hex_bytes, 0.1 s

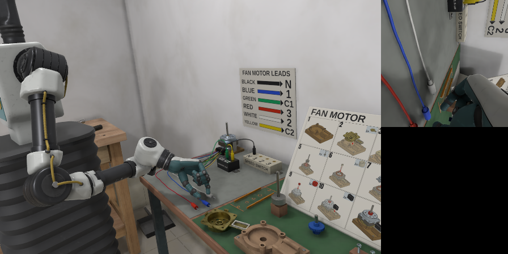R -13 440 818, 41 65 -65, 85 -1 53, 10, tips 16 29 125, 15 65 125, 6 43 74, -10 40 66, -21 39 59. Base. Camera 480, -3 26 96, 99 12 0

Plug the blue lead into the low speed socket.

80380A7FE8007F37FFE64800800800800800800800800800800800800800800800800800800
